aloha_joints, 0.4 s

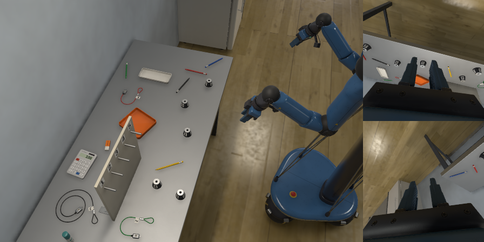R joints 6 -6 135 0 -102 19, 451 -258 252, 46 -5 -89, 39 91 15, 30. L joints 22 1 125 7 -103 -1, 464 346 234, 40 4 -92, -30 95 -9, 30. Torso joints 830. Base. Camera 175 1290 1476, 34 -49 -80, -84 -54 -2
[0.390, 0.011, 2.188, 0.117, -1.801, -0.016, 0.31, 0.113, -0.098, 2.349, 0.002, -1.774, 0.324, 0.32, 0.830, 0.000, 0.000, 0.000]

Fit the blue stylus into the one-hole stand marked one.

[0.387, 0.011, 2.188, 0.115, -1.801, -0.014, 0.31, 0.115, -0.097, 2.347, 0.004, -1.774, 0.322, 0.32, 0.830, 0.066, 0.006, 0.005]
